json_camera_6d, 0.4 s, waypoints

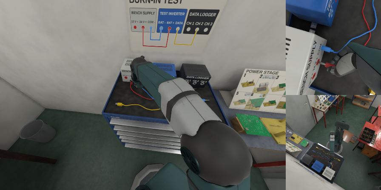R -71 -86 642, -62 -10 78, 56 63 53, 1, tips 15 36 124, 16 60 126, 7 45 63. Base. Head 55 50. Camera 1441, 0 -64 -77
{"arm": {"position": [-0.071, -0.086, 0.642], "rotation": [0.545, -0.769, 0.334, 0.564, 0.631, 0.533], "gripper": 0.001, "thumb": [0.015, 0.036, 0.124], "index": [0.016, 0.060, 0.126], "middle": [0.007, 0.045, 0.063]}, "base": [0.000, 0.000, 0.000], "head": [0.960, 0.871]}

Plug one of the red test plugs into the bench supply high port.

{"arm": {"position": [-0.072, -0.090, 0.646], "rotation": [0.540, -0.771, 0.337, 0.563, 0.629, 0.536], "gripper": 0.000, "thumb": [0.021, 0.073, 0.104], "index": [0.024, 0.022, 0.104], "middle": [0.006, 0.045, 0.064]}, "base": [0.000, 0.000, 0.000], "head": [0.958, 0.871]}
